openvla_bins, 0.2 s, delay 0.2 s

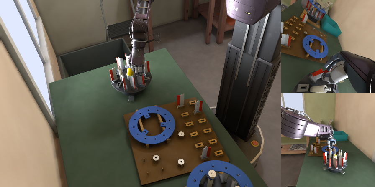R 0 -99 1228, 7 65 75, -24 74 -62, 15, tips 12 25 105, 20 53 106, 5 53 105, -8 34 55, -18 33 50. Base. Camera 1853, -9 -68 -73

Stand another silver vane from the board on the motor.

158 140 116 125 119 116 49 128 128 128 128 128 128 128 128 128 128 128 128 128 128 128 128 128 128
